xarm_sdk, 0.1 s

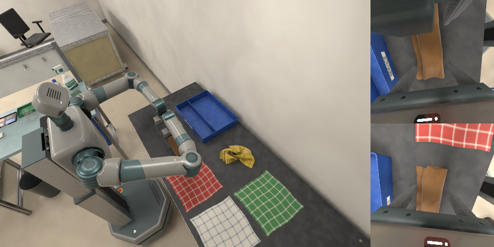R 517 -54 64, 0 0 -100, -100 0 0, 102. L 515 75 64, 0 0 -100, -100 0 0, 102. Base. Camera 322 -797 1150, 23 60 -77, 85 -50 -13
right.set_servo_cartesian([516.5, -54.0, 64.2, 179.8, 0.0, -90.1])
right.set_gripper_position(678)
left.set_servo_cartesian([515.0, 75.1, 64.0, -179.9, -0.1, -89.9])
left.set_gripper_position(677)
base.move(0.0, 0.0, 0.0)

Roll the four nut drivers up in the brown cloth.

right.set_servo_cartesian([512.6, -55.3, 46.3, 180.3, 0.2, -90.1])
right.set_gripper_position(658)
left.set_servo_cartesian([511.6, 76.0, 46.1, -179.9, -0.1, -89.9])
left.set_gripper_position(656)
